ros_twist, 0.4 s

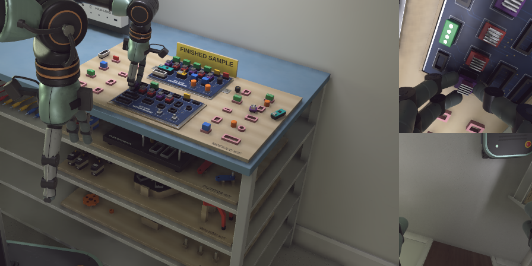R 328 -369 1069, 0 0 -100, 0 100 0, 126, tips 0 -75 146, 12 74 147, -12 74 147. L 270 335 831, -14 9 -99, -1 -100 -9, 13, tips 0 17 146, 12 -15 147, -12 -11 145. Base. Camera 586 -1018 1584, -7 83 -55, 99 13 6

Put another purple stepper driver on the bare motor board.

right_twist: {linear: {x: 0.000, y: -0.001, z: 0.000}, angular: {x: 0.00, y: 0.00, z: 0.00}}
right_gripper: {position: 0.126}
right_thumb: {thumb_x: 0.000, thumb_y: 0.000, thumb_z: 0.000}
right_index: {index_x: 0.000, index_y: 0.000, index_z: 0.000}
right_middle: {middle_x: 0.000, middle_y: 0.000, middle_z: 0.000}
left_twist: {linear: {x: -0.006, y: -0.001, z: -0.015}, angular: {x: 0.04, y: -0.01, z: 0.02}}
left_gripper: {position: 0.000}
left_thumb: {thumb_x: 0.000, thumb_y: -0.006, thumb_z: -0.001}
left_index: {index_x: 0.000, index_y: 0.004, index_z: -0.002}
left_middle: {middle_x: 0.000, middle_y: 0.007, middle_z: -0.002}
cmd_vel: {linear: {x: 0.000, y: 0.000}, angular: {z: 0.000}}
